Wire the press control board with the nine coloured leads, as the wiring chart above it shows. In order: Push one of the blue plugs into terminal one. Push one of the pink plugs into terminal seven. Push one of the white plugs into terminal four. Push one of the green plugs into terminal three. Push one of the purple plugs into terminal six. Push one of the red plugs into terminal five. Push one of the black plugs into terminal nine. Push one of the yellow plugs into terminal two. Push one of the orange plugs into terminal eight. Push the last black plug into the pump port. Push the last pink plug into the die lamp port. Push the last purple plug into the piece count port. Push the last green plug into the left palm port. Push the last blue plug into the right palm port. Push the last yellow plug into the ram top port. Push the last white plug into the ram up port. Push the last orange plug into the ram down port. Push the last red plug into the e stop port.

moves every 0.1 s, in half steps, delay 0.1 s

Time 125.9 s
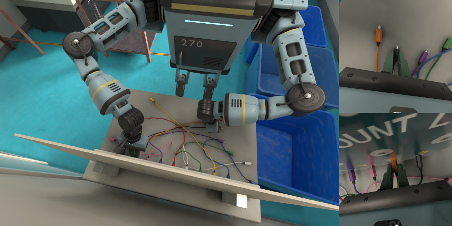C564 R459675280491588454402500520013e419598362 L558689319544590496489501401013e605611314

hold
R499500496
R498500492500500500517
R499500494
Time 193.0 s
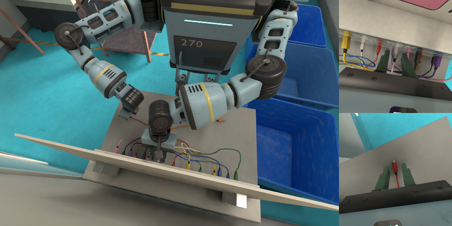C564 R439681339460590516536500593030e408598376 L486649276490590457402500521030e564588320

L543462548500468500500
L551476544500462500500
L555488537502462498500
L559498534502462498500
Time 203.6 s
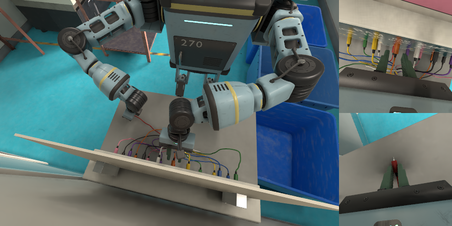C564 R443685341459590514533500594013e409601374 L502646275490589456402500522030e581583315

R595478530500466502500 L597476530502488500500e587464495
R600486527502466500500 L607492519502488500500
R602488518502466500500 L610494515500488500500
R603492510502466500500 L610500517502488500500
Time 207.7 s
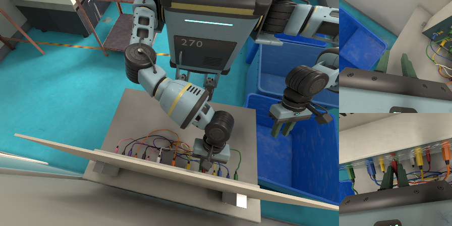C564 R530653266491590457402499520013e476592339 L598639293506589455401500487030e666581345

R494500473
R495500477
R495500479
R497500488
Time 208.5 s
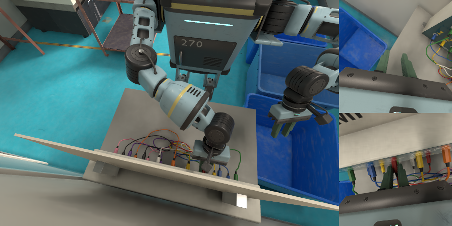C564 R530653265491590457402499520012e476592338 L598639293506589455401500487030e666581345

hold
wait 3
R501502504
hold
hold
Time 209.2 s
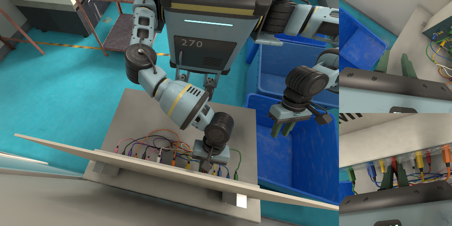C564 R530653265491589456402500520012e476592339 L598639293506589455401500487030e666581345

hold
R500502498
R498502492502500500517
R499502494
R500498500
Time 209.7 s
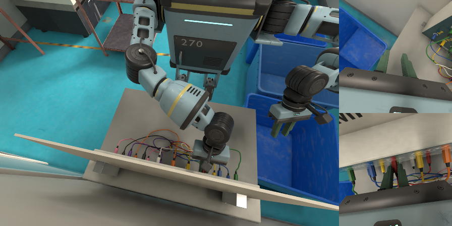C564 R530653265491590457402500520012e476592339 L598639293506589455401500487030e666581345

R502478520
R500456539
R480448558502504500500
R452454568504508499530
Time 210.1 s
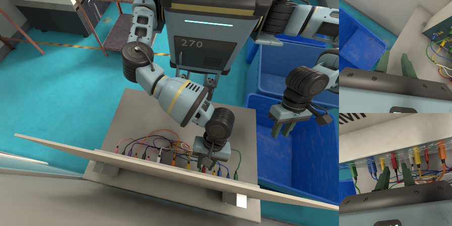C564 R530648269491590456402500520029e473589339 L598639293506589455401500487030e666581345

R427472567504510499500
R412492565504512499500
R407502562504512499500
R407502560504512499500
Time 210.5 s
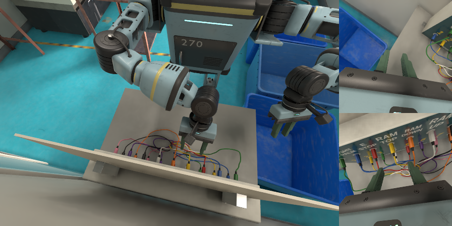C564 R516642283489590459404500527059e454582343 L598639293506589455401500487030e666581345

R407502560506512499500
R407504560506512499500
R407504560504512499500
R407502560504512499500
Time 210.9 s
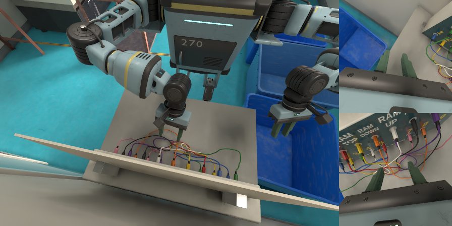C564 R496642296486592463406500535059e435581352 L598639293506589455401500487030e666581345

R409502559504514499500e424496564
R409504559504514499500e427500569
R409504559504512499500e429502577
R409502559506512499500
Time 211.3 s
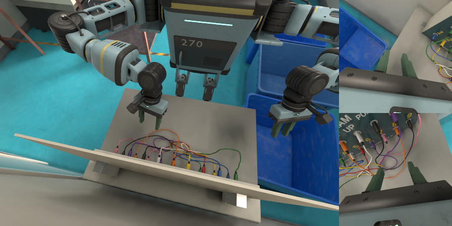C564 R475643308484593466410501544059e417581366 L598639293506589455401500487030e666581345

R409502559506512499500
R413504558504510499500
R429502549502508500500
R450500534502506500500
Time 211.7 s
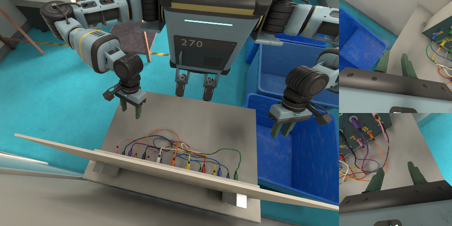C564 R455643321482594470414500551059e404583385 L598639293506589455401500487030e666581345

R475500516
hold
hold
hold
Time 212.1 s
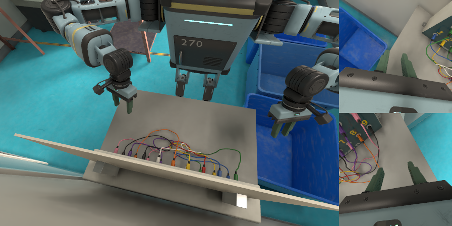C564 R448643326482594471415500553059e400585393 L598639293506589455401500487030e666581345

hold
hold
hold
hold
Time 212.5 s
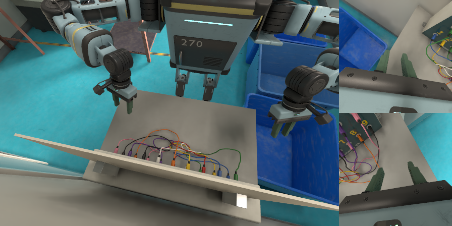C564 R449643326482594471415500553059e400585392 L598639293506589455401500487030e666581345

hold
hold
hold
hold
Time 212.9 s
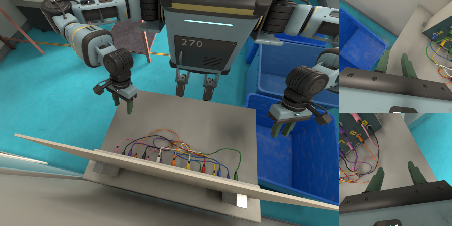C564 R449643326482594471415500553059e400585392 L598639293506589455401500487030e666581345

done
